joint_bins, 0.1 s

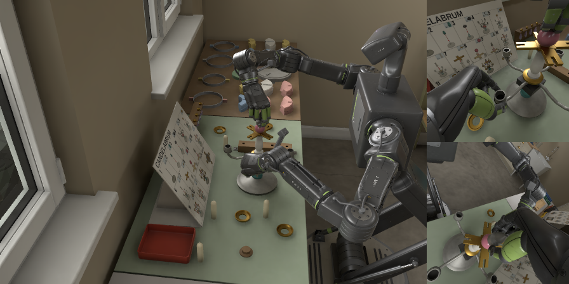R joints 100 9 -75 67 124 -90 -57, 446 58 288, 1 -1 -100, -52 85 -1, 25, tips 14 26 124, 24 66 126, 7 65 126, -10 40 66, -21 39 59. L joints 60 68 -57 117 90 -53 35, 444 176 161, -16 -50 -85, -95 32 0, 11, tips 15 -29 124, 15 -66 125, 7 -45 63, -10 -43 56, -22 -42 51. Torso joints 332. Base. Camera 418 1376 1106, 12 -81 -57, -99 -14 -2

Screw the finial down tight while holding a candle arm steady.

135 139 120 150 114 151 176 21 128 130 127 128 127 127 128 126 127 128 128 128 129 128 127 128 128 128 128 128 128 128 0 128 128 128 128 128 128 128 128 128 128 128 128 128 128 128 128 128 128 128
